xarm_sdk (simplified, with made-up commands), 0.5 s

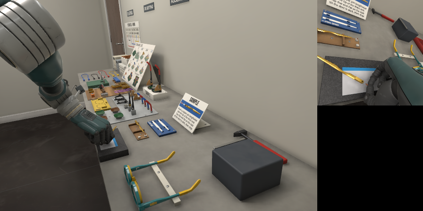R 347 -235 17, 6 5 -100, 66 -76 0, 0, tips 18 40 106, 19 52 107, 6 45 65, -10 42 57, -22 41 52. Base. Camera 130 -868 382, 55 76 -35, 79 -61 -7
arm.set_servo_cartesian([347.2, -234.9, 17.1, 179.9, -4.8, 41.0])
arm.set_gripper_position(0)
arm.move_thumb(17.7, 39.7, 105.9)
arm.move_index(19.2, 51.5, 107.4)
arm.move_middle(6.4, 44.6, 64.7)
arm.move_ring(-9.7, 41.9, 57.2)
arm.move_little(-21.7, 40.7, 52.4)
base.move(0.0, 0.0, 0.0)

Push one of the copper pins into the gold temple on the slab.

arm.set_servo_cartesian([348.1, -232.5, 19.4, 180.1, -4.7, 40.0])
arm.move_thumb(16.7, 39.7, 105.9)
arm.move_index(19.2, 50.5, 107.4)
arm.move_middle(6.4, 43.2, 69.9)
arm.move_ring(-9.7, 40.8, 61.4)
arm.move_little(-20.7, 39.7, 55.4)
base.move(0.1, 0.1, 0.0)
